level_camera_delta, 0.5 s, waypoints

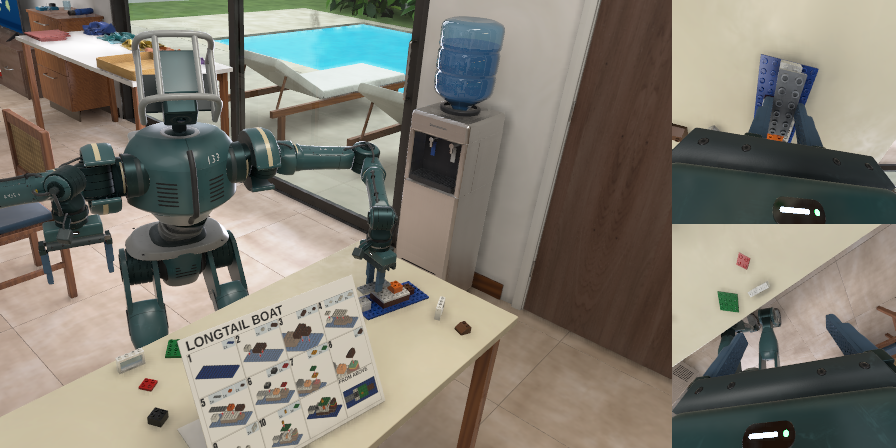R -512 699 1064, 1 100 0, -89 1 -46, 110. L 160 889 1365, 0 100 1, -55 -1 84, 31. Base. Camera 967, 3 46 89, 100 -6 0

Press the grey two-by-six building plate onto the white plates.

R501500500500500501500 L499516500500500500481 B500500500
